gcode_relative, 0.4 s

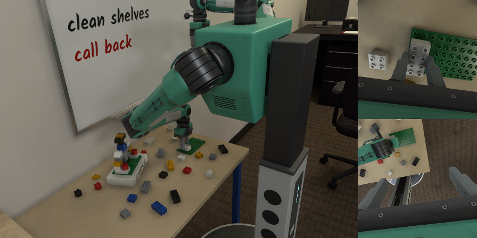R 420 -274 540, 0 0 -100, 0 -100 0, 110. L 438 -118 40, 0 0 -100, 6 -100 0, 31. Base. Camera -375 888 817, 58 -69 -43, -79 -62 -6

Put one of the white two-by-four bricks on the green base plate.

T2 G91 G1 X-2.2 Y1.3 Z-7.0 A0.0 B0.0 C0.0 S0.2
